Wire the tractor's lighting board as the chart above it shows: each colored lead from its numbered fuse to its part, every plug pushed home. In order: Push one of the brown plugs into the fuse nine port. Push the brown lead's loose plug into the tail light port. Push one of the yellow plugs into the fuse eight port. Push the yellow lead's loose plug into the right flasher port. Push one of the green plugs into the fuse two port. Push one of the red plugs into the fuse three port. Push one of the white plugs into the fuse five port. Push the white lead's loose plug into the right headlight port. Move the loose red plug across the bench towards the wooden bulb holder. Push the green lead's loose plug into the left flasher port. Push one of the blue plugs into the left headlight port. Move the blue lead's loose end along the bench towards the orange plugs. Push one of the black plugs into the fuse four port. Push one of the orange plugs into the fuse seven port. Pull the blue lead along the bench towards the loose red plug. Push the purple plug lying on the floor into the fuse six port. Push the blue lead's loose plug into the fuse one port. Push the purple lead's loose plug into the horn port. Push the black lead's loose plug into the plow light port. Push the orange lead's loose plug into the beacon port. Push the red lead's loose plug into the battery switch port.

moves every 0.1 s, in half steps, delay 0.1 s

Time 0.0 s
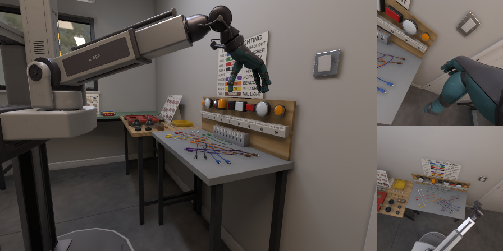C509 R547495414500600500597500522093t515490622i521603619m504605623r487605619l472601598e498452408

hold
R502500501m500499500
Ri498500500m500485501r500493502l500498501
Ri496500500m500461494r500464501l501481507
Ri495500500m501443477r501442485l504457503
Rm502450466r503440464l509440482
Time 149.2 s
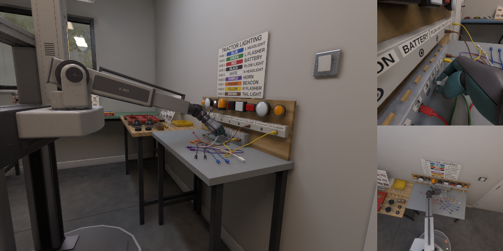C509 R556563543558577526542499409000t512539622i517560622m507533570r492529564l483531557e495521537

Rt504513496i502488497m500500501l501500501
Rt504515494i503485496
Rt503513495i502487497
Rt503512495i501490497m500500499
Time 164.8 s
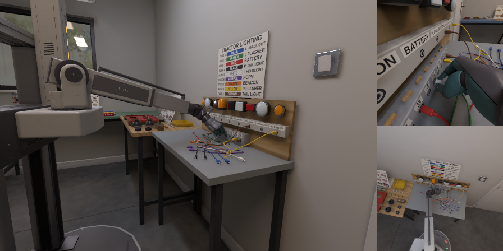C509 R556563543558577525541499409000t513543620i516564622m507533570r492529564l483531556e495521538

Ri506467487
R508504503t506525486i506468487
Rt506524487i506469488
hold
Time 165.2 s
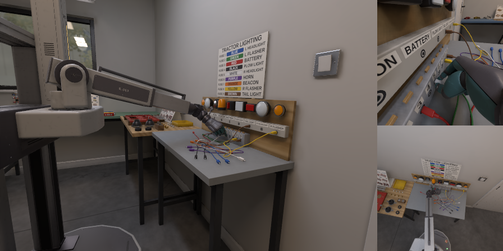C509 R557563543558577526542499409000t514543621i516563622m507533570r492529564l483531556e496521538

Rt504516492i504479494
R505502503t501504498i501495499r500500499
R503502502t500499500i499500500r500500501
R503500499i499500500r499500500
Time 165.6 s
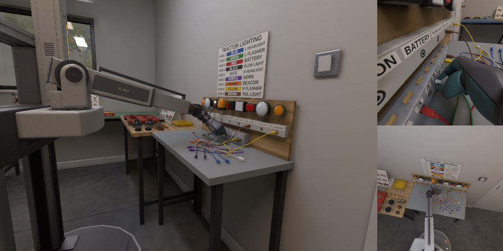C509 R557563543558577526542499409000t513542620i516565623m507533570r492529564l483531556e496521538

R503500495t500499500i499500500r500500499
R503500492t500499500r500500499
R498494489t501497500i500503500
R487480484t501497499
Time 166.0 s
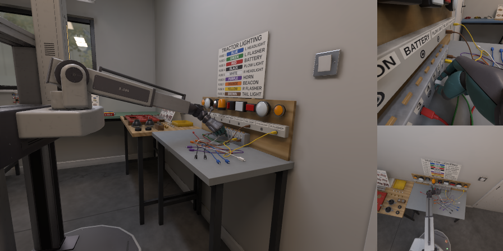C509 R557562542558577526542499409000t513538621i515566623m507533570r492529564l483531557e496521537

R477462477500504500500i500502500
R471442461499512502500t500500499i500499500
R472430446499520502500t500493501i500502500m500500505r500500503l500500505
R478426434497526501500t501491501i500501500m500501505r499501506
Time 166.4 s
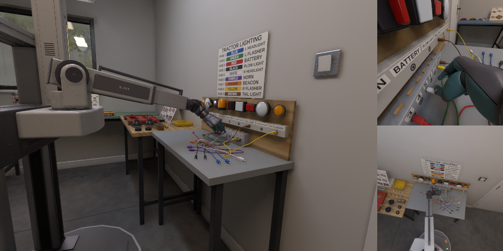C509 R552553536559578523537499407000t514536620i515567623m507533570r492529564l483531557e492514533

R485434424496528502500t501492501m500502511l500501510
R492442417496532502500t501496501m500501506l500501505
R498452408494534501500t500498501m500501504r500501503
R503466405494536501500m500501503r500501503l500501502
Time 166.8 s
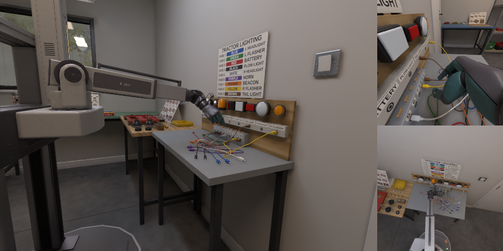C509 R549539517562579506514497401009t515527622i515569623m507534580r492530572l482531564e492500525

R506478400496536499500r500501503l500501503
R509492399494538501500m500501503r500501503
R512506399494538501500m500501503r500501503l500501502
R514520400494538501500m499501503l500501502
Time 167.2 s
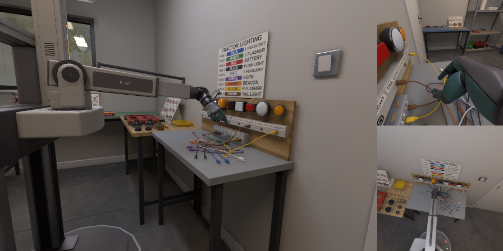C509 R550536495561579488487494401010t515527622i515569623m507535583r492531576l482532567e500499515

R512534401496538502500m499501503r499500502l500500504
R512546406496536502500
R513556411494536501500m500501502l500500501
R510564422494534501500l500500501
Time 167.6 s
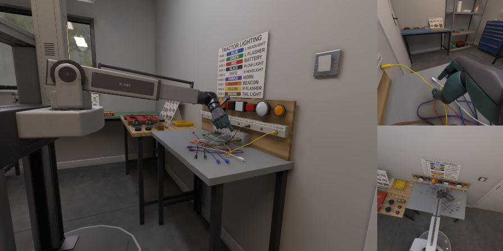C509 R553545475554578470462491408011t515527622i515569623m506536586r491532578l482532570e512507505

R508566432496530502500
R505562447497526501500
R503554463499520502500
R502540480499512502500
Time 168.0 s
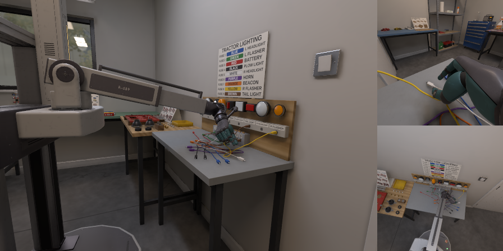C509 R554558463547578458445489417011t515527622i515569623m506537587r491532579l481532570e521519498

R500526490500506500500
R501512496
hold
hold
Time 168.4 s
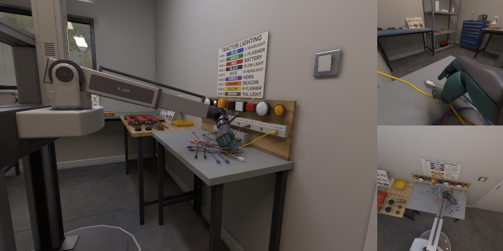C509 R554562462546578457443489419011t515527622i515569623m506537587r491532579l481532571e522522498

R509504484499494502500
R517510468499486502500t500502500i499501500
R518518464500484500500t501506500i500498500
R513524470500486500500t500506500i500498500
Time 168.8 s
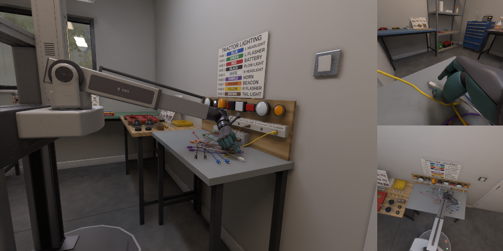C509 R556563458548578460448488415010t515528622i515569623m506537587r491532579l481532571e522523495

R508528481500490500500t500505500i500497500
R505528489t500505500i500497500
R503520495t500504500i500497500
R501510498t500504500i501496500
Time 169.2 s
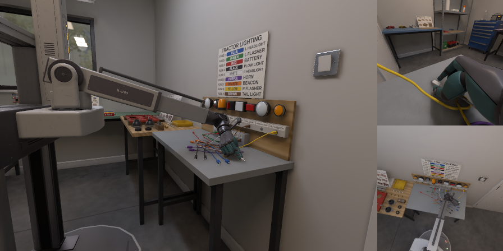C509 R558569454550578462453488412001t515535622i515565623m506537587r491532579l481532571e521528490

Rt500504500i501495499
Ri501495499
R501502498t500507497i501493499m500499499l501500500
Rt501520490i503481494m500498496r501499496l501500497
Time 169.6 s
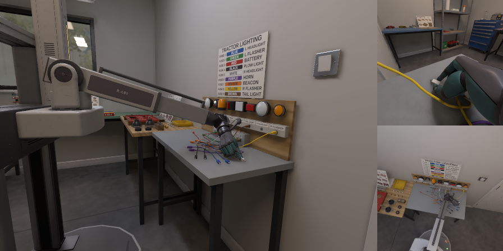C509 R558569455551578463453488412000t516537623i516562622m506536587r491532579l482532570e521529490

Rt503531482i505468487l502499496
Rt503525487i505473490m500498496r500499496
Rt502516493i503481494m501498496r500499496l502500496
Rt501514494i502484495m501498496r500499496l501499496
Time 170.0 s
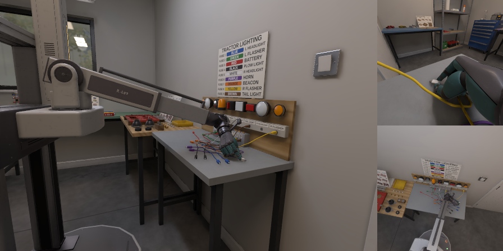C509 R558569454550578462453488412000t515540621i516561622m506535583r492530574l483531566e521529490

R500498500t501513495i502486496m500498496r500499496l501499496
R494492505t501512495i501487496m500499496r500499496l501499496
R485484511m500499496r500499496l501500496
R474468521502498501500t502513495m500499496r500499496
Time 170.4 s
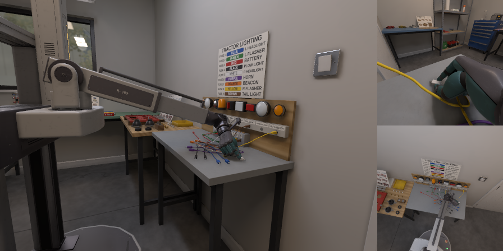C509 R556568456551578463453488412000t515539621i516561622m506534579r492529570l484530560e519528491

R465450529502492501500t502515494i502484495m500499496r500499496l500500498
R465428539503482499500t502516494m500499496r500500496l500500498
R473414542503474499500i503483495m501499496r500500496
R491416538503466499500m501499496l500501499
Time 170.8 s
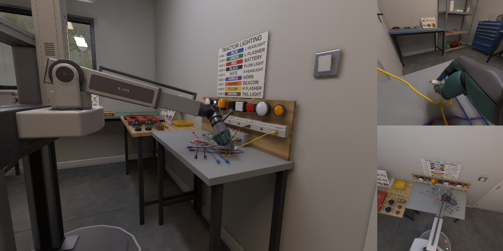C509 R549553464554579470464490407000t514539622i516561622m507533575r492528566l483530557e507514495

R509428528504462498500t503519491i503479493m500499496r500500497
R527444521506462499500t504522490i504477492
R539458515506462499500t504524488i504475491m500500497
R548472511506460499500t505525487i505474490
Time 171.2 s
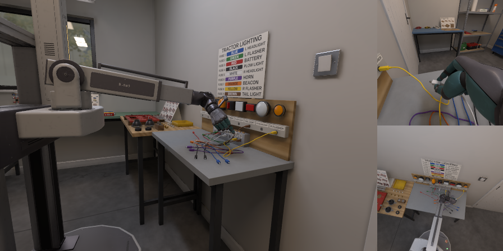C509 R554541470560579489491493401000t514539622i516560622m507532571r492528564l483531556e501502493

R553480508504460498500t505526487i505473490
R559490509504460498500t505524488i503475490
R564498513506460499500t505522489i504478492
R569506516507462497500t504520491i503482494
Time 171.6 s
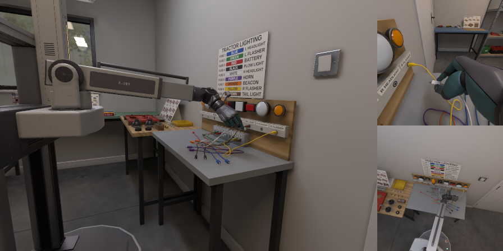C509 R566538473560579509520496402000t514539622i516560622m507532570r492528564l483531556e504499486

R571508520507466497500t504518492i503483495
R568510521504472498500i503483495
R560508519503478499500t504517493
R543506515503488499500t504517493i502485495
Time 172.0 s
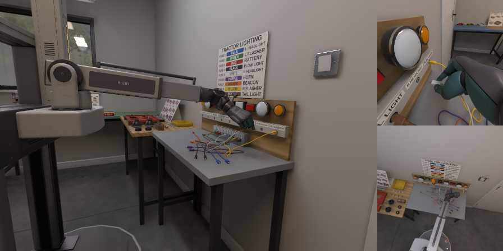C509 R579540479557578524540499408000t514538622i517560622m507532570r492528564l483531556e513501483

R528504509t504516493i502486496
R514502505t503513495i501489497
Rt503511496i501491498
Rt503509497i501493499r500501499l501500501
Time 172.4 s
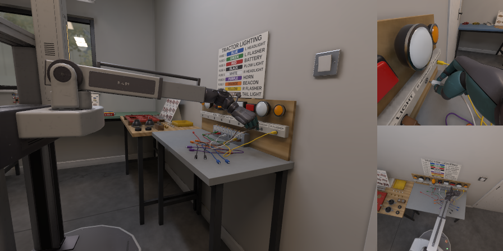C509 R583540481557578525541499409000t514538622i516560622m507532570r492528564l483531556e517501484

Rm500500501l501500502
R501502498500498500500
R503502499m500500502
R506500499500500500500
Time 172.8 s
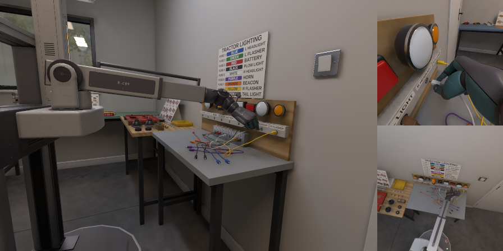C509 R583540481557578526542499409000t515538622i516560622m507532571r492529565l483531557e517501484

R510500500
R512500504
R512500504
R509500501
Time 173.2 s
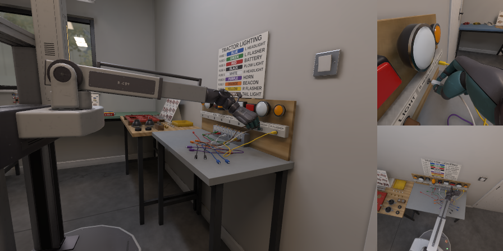C509 R585540481557578526542499409000t515538622i516560622m507532572r492529565l483531557e519501484

R507500500
R506502502t503512495i501492498
Rt503514495i501490498m500500499
Rt504515494i502488497
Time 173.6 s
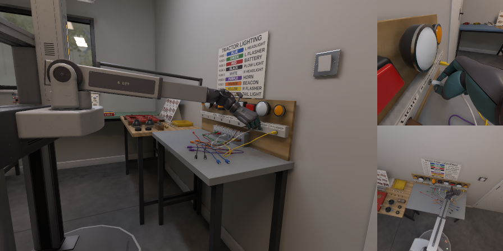C509 R585540481557578526542499409000t514539622i516561622m507532572r492529565l483531557e519501485

Rt504518492i503482495l500500501
Rt504522490i503479493m500500499
R504502501t505521490i503480493
R508504503t505520491i503482494l501500500
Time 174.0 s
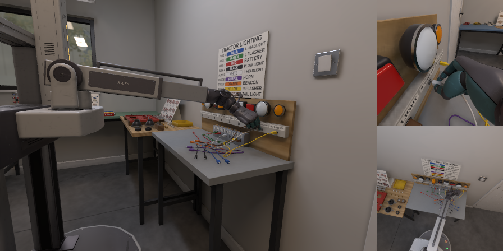C509 R585540481557578526542499409000t514539622i516560622m507532571r492529564l483531557e519501485

R509504504
R511504508t505520490i503480493
R512504511t506524488i504476491
R512504514t507525487i505474490
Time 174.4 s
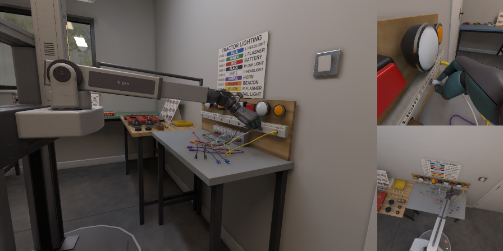C509 R586541482557578525541499409000t513541621i517562622m507532570r492529564l483531556e520502485

R511504515t507526486i504469487
R511506515t508528484i505467485
R512506511t509529484i507466485
R513506506i506467486
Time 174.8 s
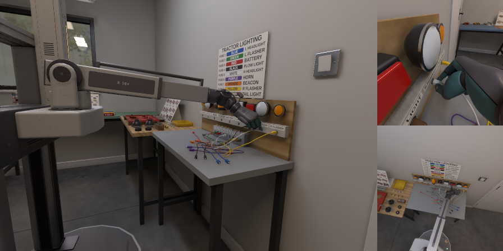C509 R587541483557578525541499409000t514541621i516562622m507532570r492529564l483531556e521502487

R510504502t507528484
R510504502
R510504502t508527485i506468487
Rt508526486i506469488
Rt508525486i506470488
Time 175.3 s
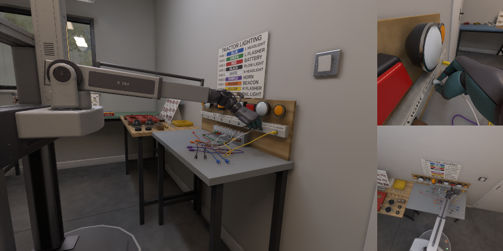C509 R587541483557578525541499409000t514541621i516561622m507532570r492529564l483531556e522502486

Rt508524488i505472490
Rt505517492i503481494
R508502503t502505498i501494499r500500499
R503502502t500501500i500501500r500500501
R503502499t501500500i500501500r499500500
Ri500501500r500500499
R502500497t500499499r500500499
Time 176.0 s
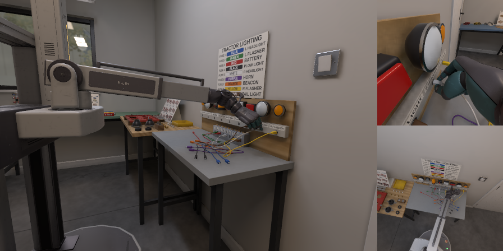C509 R587541483557578526542499409000t513539621i516563622m507532570r492529565l483531557e521502486

R496496495t500497499i499503500
R481484496500498500500t501492500i499505501m500500505r500500503l500500502
R462474503500496500500t501492500i499504500m499502510r499499506l499500508
R440474524500488500500t501495501i500501500m499502508r499501509l500500506
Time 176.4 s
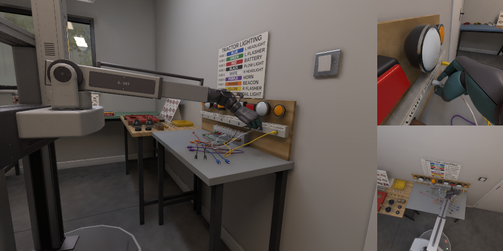C509 R585539483557578526542499409001t514533621i515567623m507532573r493529566l483531558e517499485

R426482546498478499500t501496501i500501500m500501504l499501509
R424492564498474499500t501497501m500501503r499502505l500501505
R427500573498474499500m500501503r500501503l500500503
R432508580498476499500t500498500m500501503r500501503l500501502
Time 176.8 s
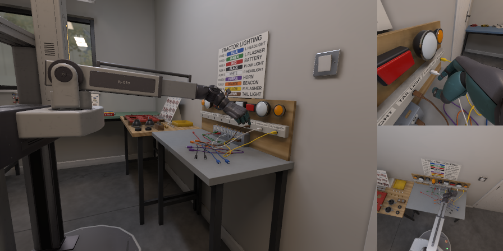C509 R569535493553578533555498417008t515528622i515568623m507534580r491530575l482532567e500497489

R433512582498476499500m500501503l500501502
R437516583501476498500m500501503l500501504
R439516584500476500500m500501503
R441518585500476500500m500501503l500500502
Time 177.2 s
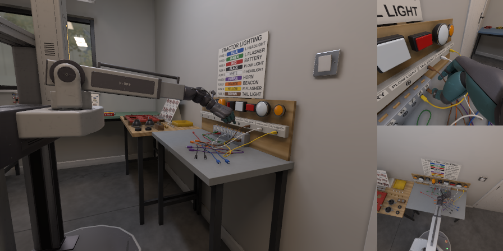C509 R556537509549577540567496426010t515527622i515568623m507535584r492531578l482532569e489499495

R441520585498478499500
R442522587498476499500
R445522586500476500500
R445524586500476500500
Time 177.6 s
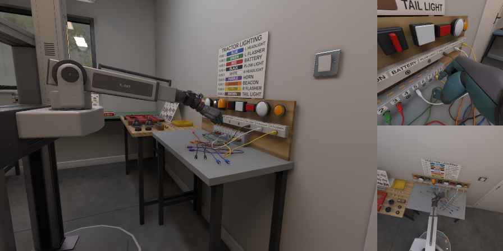C509 R543541527543578547578494438011t515527622i515568623m507536586r492531578l482532570e478503505

R445524586500478500500
R445524586500478500500
R446526584498476499500
R448526586498476499500
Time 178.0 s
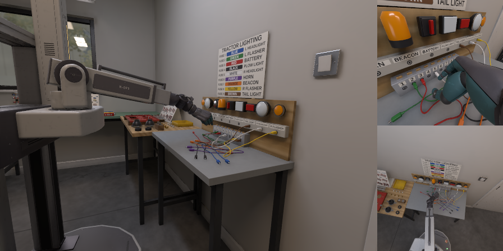C509 R530547546535578552587493452011t515527622i515568623m507536587r492531578l482532570e469507514

R448526586500476500500
R448528586500476500500
R446530584498474499500
R447532583498474499500
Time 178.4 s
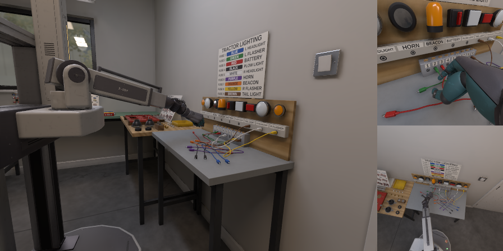C509 R516553567526578557595491470011t515527622i515568623m507536587r492531578l482532570e460514527

R452532576500474500500
R458532564500476500500
R470528547500480500500
R479524530500486500500
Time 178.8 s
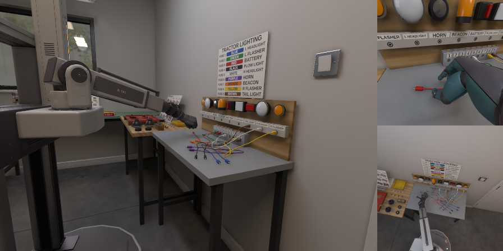C509 R507559581517578560598490485011t515527622i515568623m507536587r492531578l482532570e456518533

R490520515500492500500
R498512503500496500500
hold
hold
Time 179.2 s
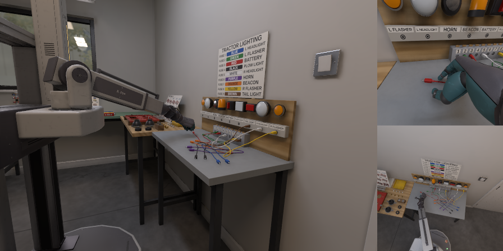C509 R503563586513579560599489492011t515527622i515568623m507536587r492531578l482532570e455522535

hold
hold
R516502519
R528506537t500502500
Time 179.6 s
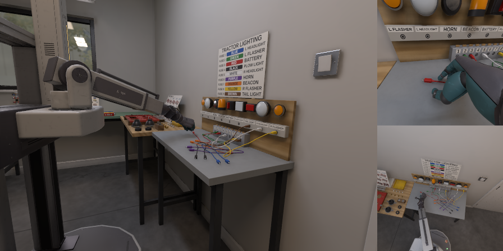C509 R504564586513579561599490492011t515527622i515568623m507536587r492531578l482532570e455522535

R530514541t500505500i500497500
R525520534
R517526521t500505500i500496500
R509526508t500504500i501496499
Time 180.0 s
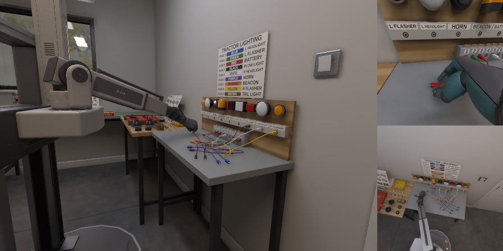C509 R509568594513579561599490492004t515532622i515565623m507536587r492531578l482532570e461526544

R503518502t500504500i501495499
R503508499t500504500i500499500
R503506499i500503500
R503506499t498499500i499506501
